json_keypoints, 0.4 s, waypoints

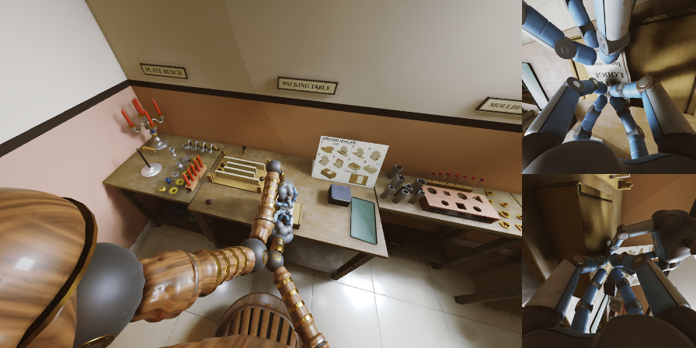R 591 8 883, 95 -3 -31, 19 -71 68, 16, tips 0 -18 179, 18 0 179, 0 18 179, -21 1 181. L 678 -5 866, -7 -37 -93, -56 78 -27, 13, tips 0 15 171, 17 0 174, 0 -18 174, -16 -1 172. Base. Camera 110 19 1756, 64 16 -75, 24 -97 0
{"right": {"points": [476.9, 11.9, 920.1, 587.5, 20.5, 870.9, 594.5, -5.0, 895.3], "thumb": [0.0, -17.7, 179.0], "index": [18.0, -0.3, 179.1], "middle": [-0.3, 17.9, 179.2], "ring": [-21.1, 1.2, 180.9]}, "left": {"points": [687.2, 39.1, 977.1, 668.9, 7.8, 861.5, 687.6, -18.1, 870.3], "thumb": [0.0, 15.2, 171.1], "index": [17.3, 0.1, 174.5], "middle": [-0.2, -17.6, 174.4], "ring": [-15.7, -0.6, 172.0]}, "base": [0.0, 0.0, 0.000]}

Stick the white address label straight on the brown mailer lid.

{"right": {"points": [425.6, 4.2, 928.3, 536.2, 12.4, 879.0, 543.1, -13.1, 903.3], "thumb": [0.0, -17.4, 179.2], "index": [18.1, -0.4, 179.1], "middle": [-0.4, 17.6, 178.4], "ring": [-20.8, -1.3, 179.8]}, "left": {"points": [687.1, 38.9, 971.7, 667.1, 9.8, 855.3, 689.3, -21.0, 865.9], "thumb": [0.0, 21.2, 176.1], "index": [17.7, 0.1, 174.5], "middle": [-0.2, -17.9, 174.4], "ring": [-20.5, -0.4, 174.9]}}
